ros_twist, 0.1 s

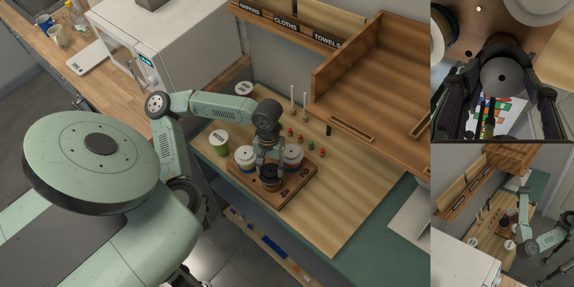R 528 -33 151, -11 -4 -99, 38 -93 0, 53. Base. Camera 153 -484 1128, 27 55 -79, 72 -66 -21

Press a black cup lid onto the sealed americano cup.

twist: {linear: {x: -0.006, y: 0.008, z: -0.006}, angular: {x: 0.15, y: -0.44, z: -0.25}}
gripper: {position: 0.043}
cmd_vel: {linear: {x: 0.000, y: 0.000}, angular: {z: 0.00}}
